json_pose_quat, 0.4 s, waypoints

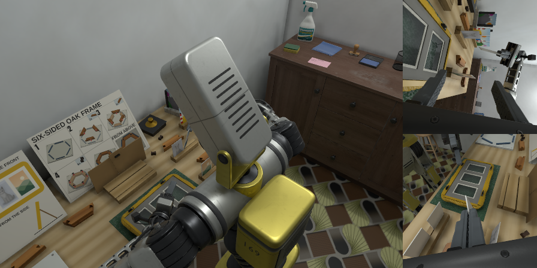R 471 -236 185, -30 78 -55, 85 48 21, 1. L 321 11 128, 53 -81 -24, -1 -29 96, 74. Base. Camera -233 399 1014, 52 -52 -67, -72 -69 -3
{"right": {"position": [0.471, -0.236, 0.185], "rotation": [0.356, -0.402, -0.783, -0.314], "gripper": 0.001}, "left": {"position": [0.321, 0.011, 0.128], "rotation": [0.573, 0.771, 0.161, 0.226], "gripper": 0.074}, "base": [0.000, 0.000, 0.000]}

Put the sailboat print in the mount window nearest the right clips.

{"right": {"position": [0.424, -0.176, 0.184], "rotation": [0.411, -0.227, -0.805, -0.363], "gripper": 0.000}, "left": {"position": [0.325, 0.005, 0.141], "rotation": [0.596, 0.744, -0.056, 0.296]}}
